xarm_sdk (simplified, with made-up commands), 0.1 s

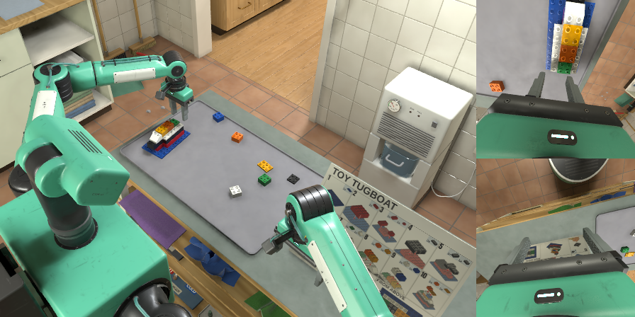R 405 -276 255, 0 0 -100, 0 100 0, 110. L 639 463 101, 0 -1 -100, -13 99 -1, 44. Base. Camera -73 -566 1158, 48 50 -72, 72 -69 1
right.set_servo_cartesian([405.3, -276.1, 255.0, -179.9, -0.1, 180.0])
right.set_gripper_position(850)
left.set_servo_cartesian([639.1, 463.4, 100.7, -179.6, -0.2, -172.8])
left.set_gripper_position(336)
base.move(0.0, 0.0, 0.0)

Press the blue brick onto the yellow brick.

right.set_servo_cartesian([405.3, -276.1, 254.9, -180.0, -0.1, 180.0])
left.set_servo_cartesian([688.9, 452.6, 94.3, -179.6, -0.2, -176.8])
base.move(-0.2, 0.0, 0.0)
